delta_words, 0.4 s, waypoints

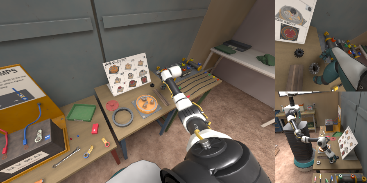R 246 588 662, 0 100 0, 7 0 100, 67, tips 15 6 124, 24 88 125, 6 88 125, -10 40 66, -22 39 59. Base. Camera 648, 3 72 69, 100 -4 0

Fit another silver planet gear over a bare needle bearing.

R left 1 down 16 tipaway 0 close 11t500506500i500495500m500495500r500500499l500500500 B500500500
